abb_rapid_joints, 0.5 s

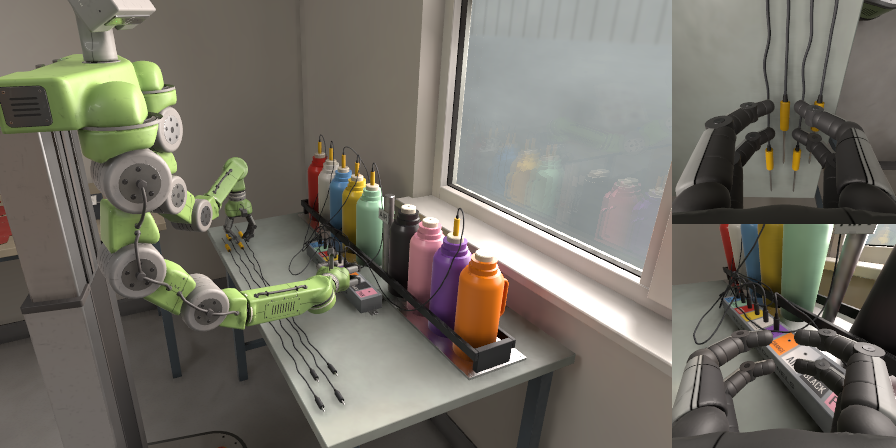R joints -22 -9 40 49 92 -44 8, 554 164 90, 47 85 -24, 88 -46 8, 20, tips 19 -18 130, 18 18 130, -18 18 131, -18 -18 131. L joints 62 -2 40 67 48 -132 -3, 283 580 44, 0 0 -100, -98 -18 0, 21, tips 19 18 147, 18 -19 147, -18 -18 146, -18 18 146. Torso joints 686. Base. Camera 234 -1089 791, 22 89 -39, 97 -24 -1
T_ROB_R: MoveAbsJ [-22.4,-9.2,39.9,49.1,92.4,-44.2,7.8], vmax, fine, tool0;
T_ROB_R: g_MoveTo 20.2;
T_ROB_R: Set_thumb [18.7,-17.9,130.4];
T_ROB_R: Set_index [18.4,18.2,130.3];
T_ROB_R: Set_middle [-18.4,18.3,130.6];
T_ROB_R: Set_ring [-18.4,-17.9,130.6];
T_ROB_L: MoveAbsJ [62.1,-2.0,40.1,66.7,48.2,-131.8,-3.5], vmax, fine, tool0;
T_ROB_L: g_MoveTo 21.0;
T_ROB_L: Set_thumb [18.8,18.2,146.6];
T_ROB_L: Set_index [18.4,-18.7,146.7];
T_ROB_L: Set_middle [-18.4,-18.2,146.4];
T_ROB_L: Set_ring [-18.4,18.2,146.3];
Set_torso [685.8];
Set_base [0.0,0.0,0.0];

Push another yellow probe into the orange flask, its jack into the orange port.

T_ROB_R: MoveAbsJ [-10.5,-20.7,56.0,50.7,72.6,-70.5,26.5], vmax, fine, tool0;
T_ROB_R: g_MoveTo 20.1;
T_ROB_R: Set_thumb [18.7,-18.1,130.4];
T_ROB_R: Set_index [18.4,18.8,130.4];
T_ROB_R: Set_middle [-18.4,18.4,130.9];
T_ROB_R: Set_ring [-18.4,-18.2,130.8];
T_ROB_L: MoveAbsJ [62.1,-0.2,35.7,69.6,48.5,-132.3,-3.1], vmax, fine, tool0;
T_ROB_L: g_MoveTo 20.7;
T_ROB_L: Set_thumb [18.8,19.0,146.6];
T_ROB_L: Set_index [18.4,-18.5,146.6];
T_ROB_L: Set_middle [-18.4,-18.2,146.5];
T_ROB_L: Set_ring [-18.4,17.9,146.2];
Set_torso [689.7];
Set_base [0.1,0.0,0.0];
